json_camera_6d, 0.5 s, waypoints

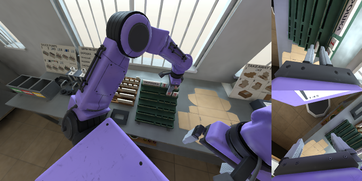R 197 177 258, 0 63 78, -73 -53 43, 94. L 232 -11 618, 0 62 78, 11 -78 62, 22. Base. Head 43 51. Camera 693, 0 -63 -78
{"right": {"position": [0.197, 0.177, 0.258], "rotation": [-0.684, 0.567, -0.459, -0.730, -0.533, 0.429], "gripper": 0.094}, "left": {"position": [0.232, -0.011, 0.618], "rotation": [-0.993, -0.087, 0.074, 0.114, -0.777, 0.619], "gripper": 0.022}, "base": [0.000, 0.000, 0.000], "head": [0.753, 0.892]}

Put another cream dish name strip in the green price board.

{"right": {"position": [0.197, 0.177, 0.258], "rotation": [-0.684, 0.568, -0.459, -0.730, -0.533, 0.429], "gripper": 0.094}, "left": {"position": [0.142, -0.004, 0.612], "rotation": [-0.719, 0.540, -0.437, -0.695, -0.561, 0.450], "gripper": 0.022}, "base": [0.000, 0.000, -0.001], "head": [0.753, 0.892]}
